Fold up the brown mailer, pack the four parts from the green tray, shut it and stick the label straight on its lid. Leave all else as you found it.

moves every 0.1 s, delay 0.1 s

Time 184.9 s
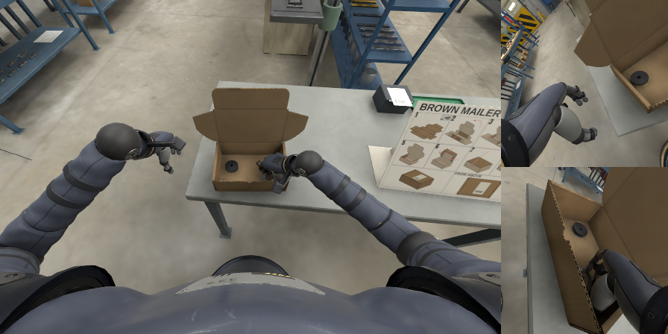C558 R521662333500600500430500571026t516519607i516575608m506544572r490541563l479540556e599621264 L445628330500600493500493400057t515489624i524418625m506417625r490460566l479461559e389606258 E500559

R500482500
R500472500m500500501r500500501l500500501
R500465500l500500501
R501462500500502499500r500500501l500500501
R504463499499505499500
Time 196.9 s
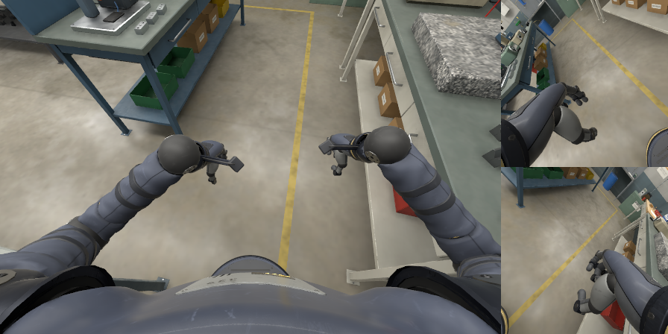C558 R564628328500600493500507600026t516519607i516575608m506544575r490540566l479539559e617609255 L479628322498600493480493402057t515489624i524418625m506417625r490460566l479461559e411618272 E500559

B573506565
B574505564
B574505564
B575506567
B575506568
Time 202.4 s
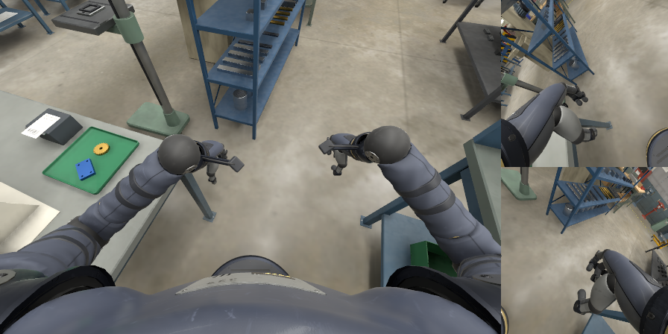C558 R564628328500600493500507600026t516519607i516575608m506544575r490540566l479539559e617609255 L479628322498600493480493402057t515489624i524418625m506417625r490460566l479461559e411618272 E500559

R499500500 B533502578
L499500500 B534503581
B534503582
B534503581
B534503580
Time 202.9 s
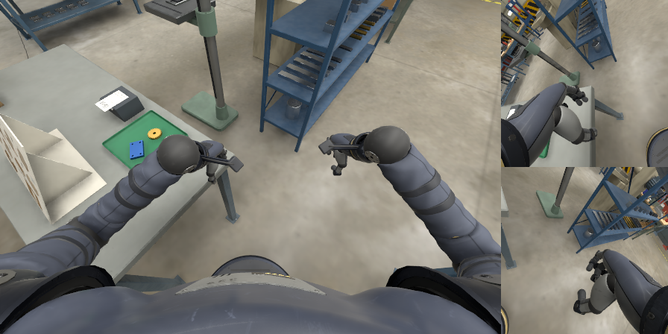C558 R564628328500600493500507600026t516519607i516575608m506544575r490540566l479539559e618609255 L479628321498600493480493402057t515489624i524418625m506417625r490460566l479461559e411617272 E500559

B534503579
B533503576
B531502573
B529502569
B528502566
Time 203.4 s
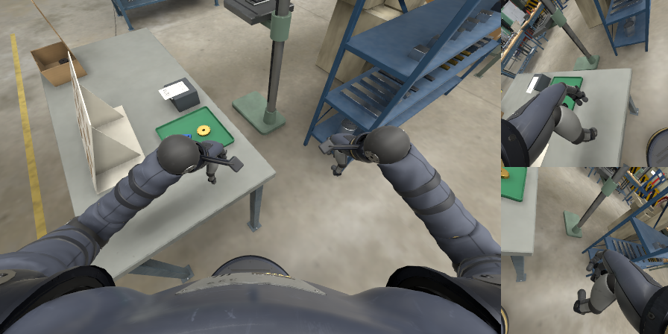C558 R564628328500600493500507600026t516519607i516575608m506544575r490540566l479539559e618609255 L479628321498600493480493402057t515489624i524418625m506417625r490460566l479461559e411617272 E500559

B526502561
L500500500 B523502554
B520502548
B518501541
L501499499 B515501534
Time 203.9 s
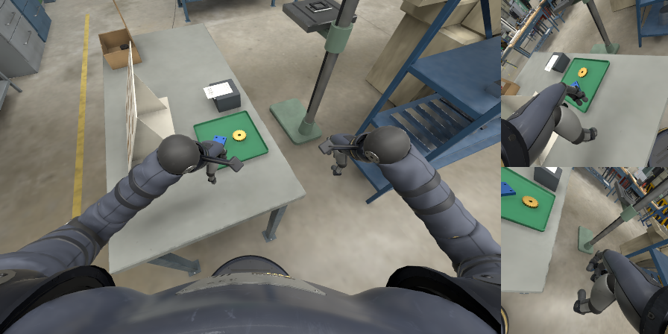C558 R564628328500600493500507600026t516519607i516575608m506544575r490540566l479539559e618609255 L479628321498600493480493402057t515489624i524418625m506417625r490460566l479461559e411618272 E500559

R501500499 B511501528
B508501521
B504501513
R501499498 L501500499
hold
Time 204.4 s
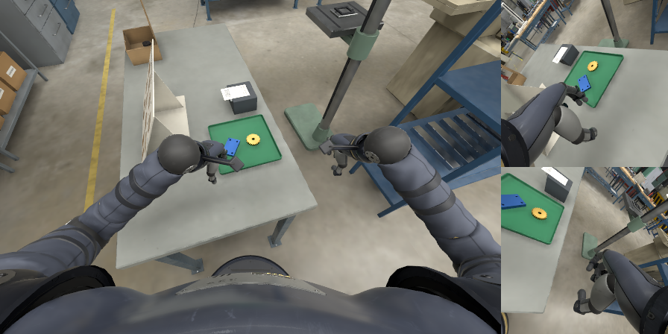C558 R565628328500600493500507600026t516519607i516575608m506544575r490540566l479539559e618609254 L480628321498600493480493402057t515489624i524418625m506417625r490460566l479461559e411618272 E500559

hold
hold
hold
hold
R500500500
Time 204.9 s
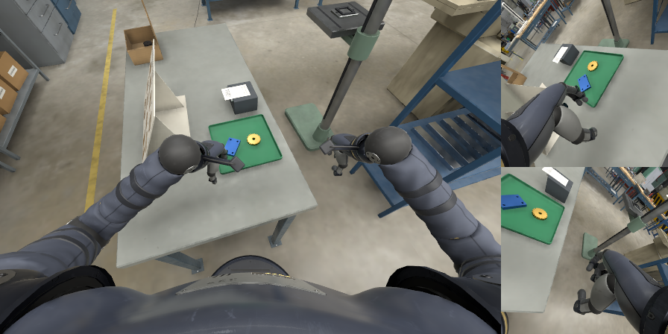C558 R565628328500600493500507600026t516519607i516575608m506544575r490540566l479539559e618609254 L480628322498600493480493402057t515489624i524418625m506417625r490460566l479461559e411618272 E500559

hold
hold
L501504512t500502500i500498500m500499500 B500500500
L503509526501501500500t500510500i500490500m500490500
L505513537502502499500t500518500i500482500m500482500
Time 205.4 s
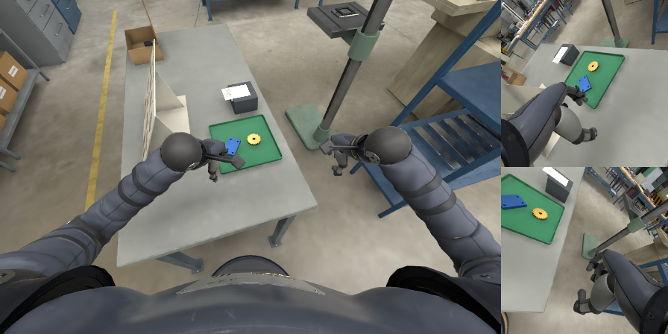C558 R565628328500600493500507600026t516519607i516575608m506544575r490540566l479539559e618609255 L480630327498600494479494402062t515492624i524414625m506414625r490460566l479461559e412617274 E500559

L506515544502503499500i500483500m500483500
L507517551502503499500t500511499
L507519555503503499500
L507518553503503499500t500502500
L506516547503502499500
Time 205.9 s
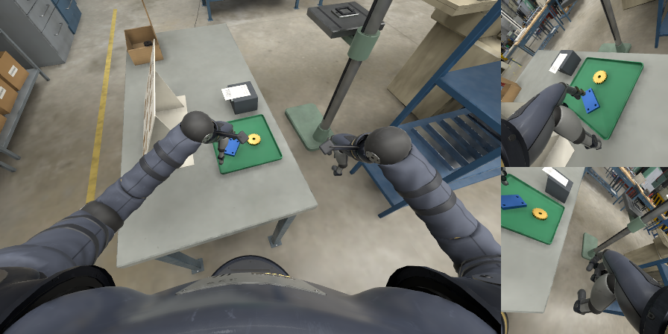C558 R565628328500600493500507600026t516519607i516575608m506544575r490540566l479539559e618609254 L484639354499600497474497404096t515509624i524397625m506398625r490460566l479461559e419615283 E500559

L505513539503502499500
L504510530
L502505517502500500500
hold
L500500500501500500500
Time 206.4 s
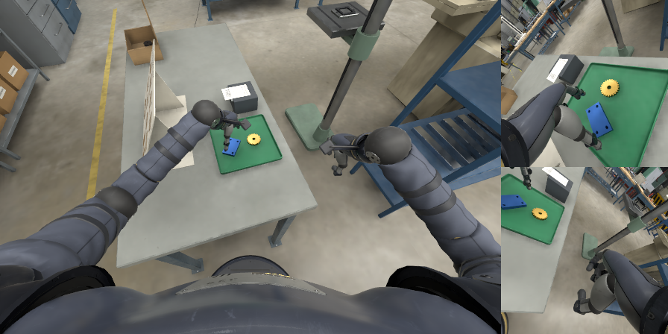C558 R565628328500600493500507600026t516519607i516575608m506544575r490540566l479539559e618609254 L486643368500600499472499404096t515509624i524397625m506398625r490460566l479461559e424613288 E500559

hold
L499502500
L499512500500501500500
L499523501
L499529501500501500500
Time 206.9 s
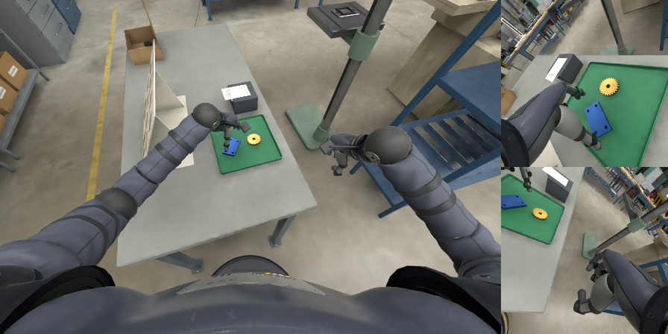C558 R565628328500600493500507600026t516519607i516575608m506544575r490540566l479539559e618609254 L485649368500600500471500404096t515509624i524397625m506398625r490460566l479461559e424614287 E500559

L500528501
L500524500e500503496
L500517500
L499509500
L500503499
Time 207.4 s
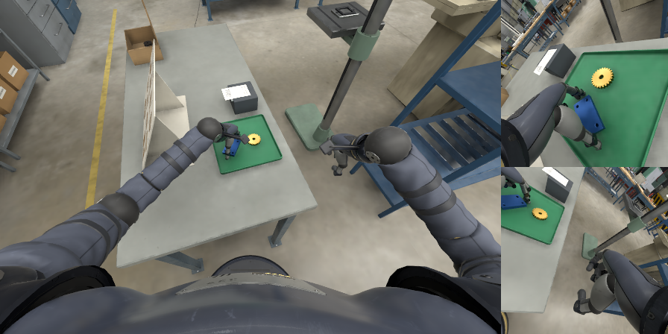C558 R565628328500600493500507600026t516519607i516575608m506544575r490540566l479539559e618609255 L485659368500600500470500405096t515509624i524397625m506398625r490460566l479461559e425616285 E500559

Lm501499501
hold
Lt500495500i500503500m501506501
Lt500494500
L500502499499501500500t500495500i500504500m500505500
L500502499t500495500i500504500m500505500
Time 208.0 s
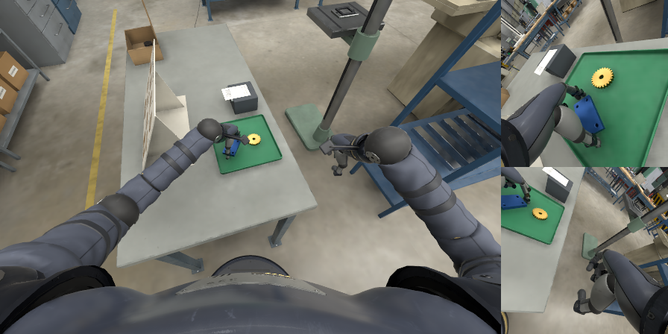C558 R565628328500600493500507600026t516519607i516575608m506544575r490540566l479539559e618609254 L485659368500600501470501405089t515504624i524401626m506400625r490460566l479461559e425616284 E500559

Lt500494500i500504500m500506500
Lt500494500i500504500
Lt500494500i500504500m500506501
Lt499500500i500504500m500506501
Li500499500
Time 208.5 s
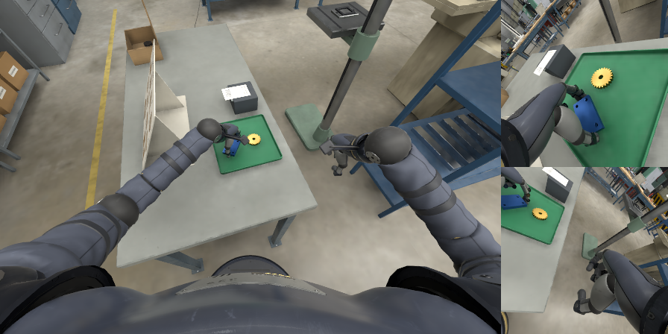C558 R565628328500600493500507600026t516519607i516575608m506544575r490540566l479539559e618609255 L486659368500600501470501405078t515498624i524406625m506404625r490460566l479461559e425616285 E500559

Lt500501500
Lm500505500
Lm500505500
Lt500498500m500501500
Lt500491501i500503501m500503501
Lt501484501i500507501m500507500r500500497l500500497
Lt501481500i499509501m500510500l501500497
Lr500500497
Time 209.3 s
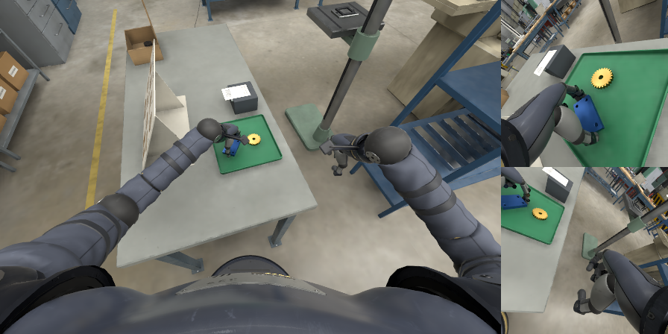C558 R565628328500600493500507600026t516519607i516575608m506544575r490540566l479539559e618609255 L486659368500600501470501405076t515497625i524406626m506406625r490460564l478461558e425616285 E500559

Lm500511500r500500497l501499498
Ll500500498
Lr500500497l500500498
Lt500483500r500500497l500500498
hold
Lr500499498l500499498
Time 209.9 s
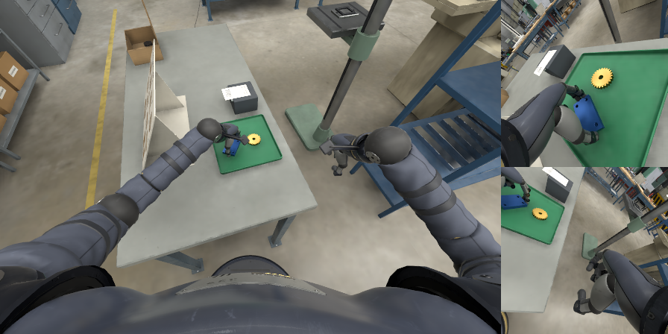C558 R565628328500600493500507600026t516519607i516575608m506544575r490540566l479539559e618609255 L486659368500600501469501405075t515496625i523406626m506406625r491460559l479460554e425616285 E500559

L499498499
L499493499
L500486500i500508500r499499499l500499499
L500481500
L500476500
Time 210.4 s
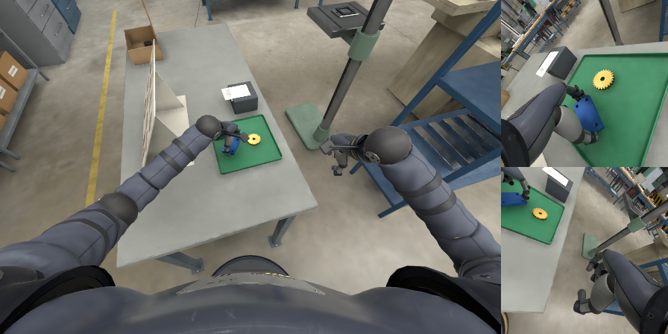C558 R565628328500600493500507600026t516519607i516575608m506544575r490540566l479539559e618609254 L485654368500600500470500405075t515497625i524407626m506407625r490458557l478458552e424615285 E500559

L500473498r500499499
L497476484499499500500
L495480468498498501500
L494480454498497501500
L493477447498497501500
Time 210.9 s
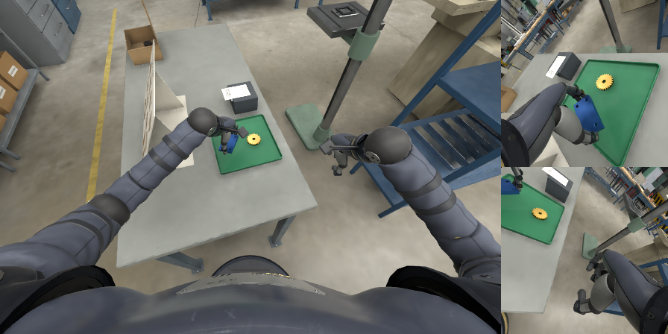C558 R565628328500600493500507600026t516519607i516575608m506544575r490540566l479539559e618609254 L484642356500600499472498404075t515497625i524407625m506407625r490458556l478458551e419615282 E500559

L492477445497497501500
L492477447497496501500
L493480453497497501500e488501488
L495483460497498501500e491500492
L496488470497498500500e495500495
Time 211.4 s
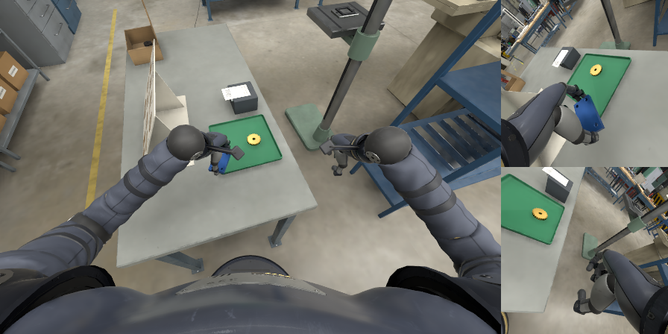C558 R565628328500600493500507600026t516519607i516575608m506544575r490540566l479539559e618609254 L480630329499600495478495403075t515497625i524407625m507407625r490458556l478458551e411617274 E500559

L497492479
L499495489
L500498496
hold
hold
Rt501500501i500501502
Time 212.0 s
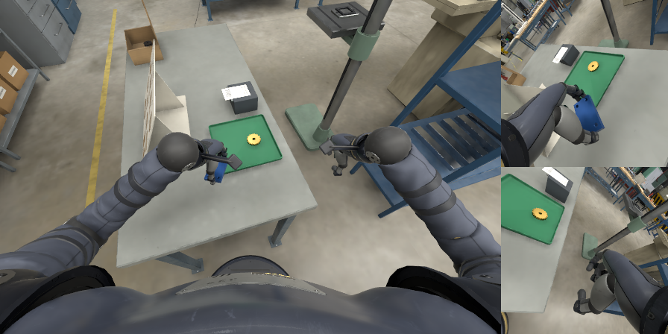C558 R565628328500600493500507600026t516519607i516575608m506544575r490540566l479539559e618609254 L479628323499600493479493402075t515497625i524407625m507407625r490458556l478458551e410617272 E500559

Rt501495508i500507510m499501511
Rt502486515i501518516m499514534
Rt500476515i505525513m499544547
Rt497475508i506518506m501557537
Rt499484502i504507501m501547516
Rt499494499i504503499m501524501
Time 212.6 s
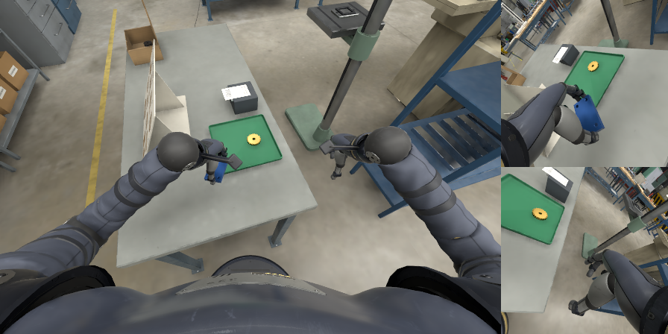C558 R565628328500600493500507600091t515492624i521603625m505591626r490540566l479539559e618609254 L479628323499600493479493402075t515497625i524407625m507407625r490458556l478458551e410617273 E500559

Rt500498499
Ri502503499
Rm500501500
R498500501t500510502i500498500m500495501
R490503508500497500500i500489500m500487500
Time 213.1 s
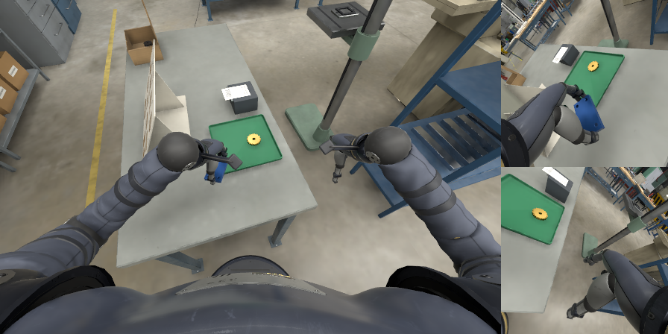C558 R565628328500600493500507600096t515488623i524604625m506606625r490540566l479539559e618609255 L479628323499600493479493402075t515497625i524407625m507407625r490458556l478458551e410617273 E500559

R481505517501493500500t500510501
R472507525501490500500i500494499m500496500
R465509530501488501500t499504500m500497500
R459511535502485501500t500503500i500499500m500496500
R455512538502484501500t500507501i500496500m500493500r500500498l500500499
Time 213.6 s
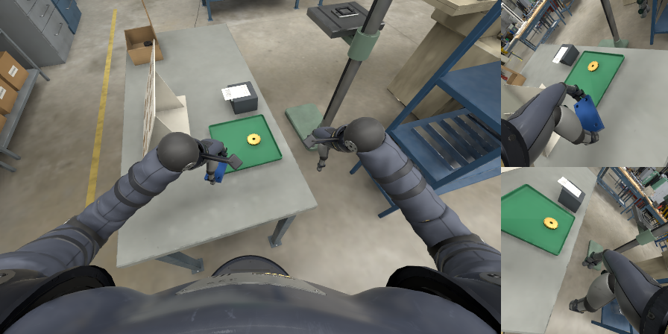C558 R551632340500600494483506598077t515501624i524592626m506593625r490540566l479539559e606613269 L479628323499600493479493402075t515497625i524407625m507407625r490458556l478458551e410617273 E500559

R454513540502484501500t500502500i500499500m500499500r499500500l500500501
R453513541502483501500t500499500i500501500l500500501
R453512541502483501500r500500501l500500501
R454512540502484501500
R458511536503485501500
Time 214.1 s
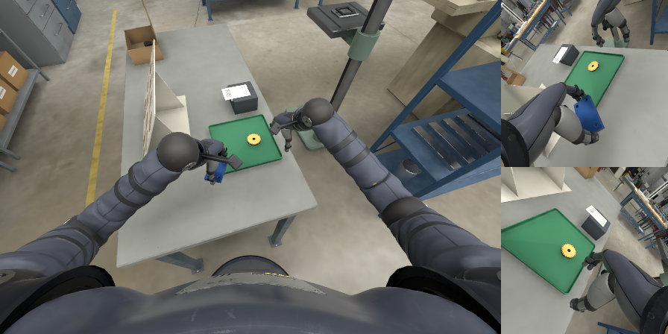C558 R525639363501600497453503588074t515503625i524591626m506591625r490540566l479539560e586612288 L479628323499600493479493402075t515497625i524407625m507407625r490458556l478458551e410617273 E500559

R462510532503487501500
R469508526502489501500
R477506520501492501500
R488504511501496501500
hold
